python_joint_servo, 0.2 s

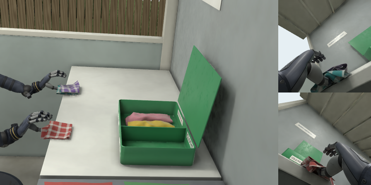R joints 1 36 -65 84 -111 -90 136, 423 -218 48, 99 -9 -10, 10 -1 99, 56, tips 15 11 125, 21 82 125, 4 83 126, -13 84 122, -28 86 109. L joints -17 13 -3 83 8 51 5, 479 264 56, 98 -9 -18, -18 2 -98, 70, tips 15 -4 125, 21 -89 126, 4 -89 125, -13 -89 122, -28 -92 108. Torso joints 746. Base. Camera 515 -1658 832, 20 90 -39, 98 -19 8
right.servo_j([0.026, 0.634, -1.143, 1.460, -1.929, -1.576, 2.366])
right.gripper.move(0.056)
right.move_thumb(0.015, 0.011, 0.125)
right.move_index(0.021, 0.082, 0.125)
right.move_middle(0.004, 0.083, 0.126)
right.move_ring(-0.013, 0.084, 0.122)
right.move_little(-0.028, 0.086, 0.109)
left.servo_j([-0.294, 0.230, -0.044, 1.450, 0.137, 0.894, 0.090])
left.gripper.move(0.070)
left.move_thumb(0.015, -0.004, 0.125)
left.move_index(0.021, -0.089, 0.126)
left.move_middle(0.004, -0.089, 0.125)
left.move_ring(-0.013, -0.089, 0.122)
left.move_little(-0.028, -0.092, 0.108)
torso.move(0.746)
base.move(0.000, 0.000, 0.000)

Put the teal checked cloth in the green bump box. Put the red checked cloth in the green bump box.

right.servo_j([0.021, 0.646, -1.141, 1.485, -1.912, -1.553, 2.350])
right.gripper.move(0.050)
right.move_thumb(0.015, 0.015, 0.125)
right.move_index(0.021, 0.078, 0.125)
right.move_middle(0.004, 0.078, 0.126)
right.move_ring(-0.013, 0.079, 0.122)
right.move_little(-0.028, 0.081, 0.109)
left.servo_j([-0.307, 0.235, -0.042, 1.487, 0.139, 0.830, 0.088])
left.gripper.move(0.064)
left.move_thumb(0.015, -0.007, 0.125)
left.move_index(0.021, -0.085, 0.126)
left.move_middle(0.004, -0.085, 0.125)
left.move_ring(-0.013, -0.085, 0.122)
left.move_little(-0.028, -0.087, 0.109)
